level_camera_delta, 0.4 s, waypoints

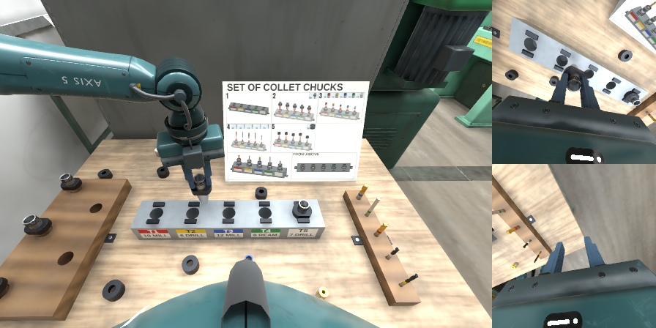R 479 338 169, 1 100 0, 97 -1 -25, 39. L -99 335 297, 0 100 0, 97 0 26, 24. Base. Head 0 44. Camera 506, 0 69 72, 100 0 0

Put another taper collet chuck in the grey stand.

R500499500500500500500 L647518490500500499489 B500500500
